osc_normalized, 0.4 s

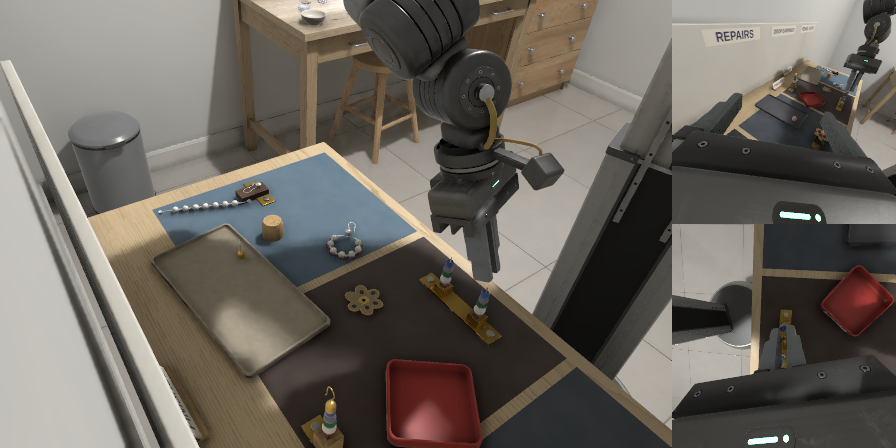R 406 -121 100, 0 37 -93, 100 0 0, 9. L 604 259 214, 24 -94 -24, -97 -23 -7, 110. Base. Camera 842 -10 507, -61 -46 -65, -63 77 4

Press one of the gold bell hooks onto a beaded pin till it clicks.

[-0.007, 0.016, -0.010, -0.001, 0.004, 0.004, 1.00, 0.000, 0.000, 0.000, 0.000, 0.000, 0.000, -1.00, 0.000, 0.000, 0.000]
